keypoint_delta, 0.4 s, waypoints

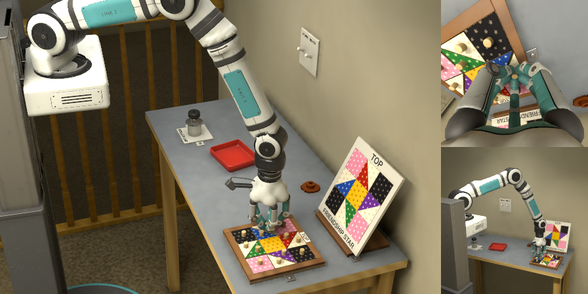R 119 1027 1278, 0 100 0, 86 0 51, 13, tips 0 -14 147, 14 -4 147, 9 12 146, -8 12 147, -13 -4 146. Base. Camera 1060, 0 53 85, 100 0 0

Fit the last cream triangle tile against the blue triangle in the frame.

R500486500488501492512500507t500492500i507498500m505508500r495506500l492498500 B500500500
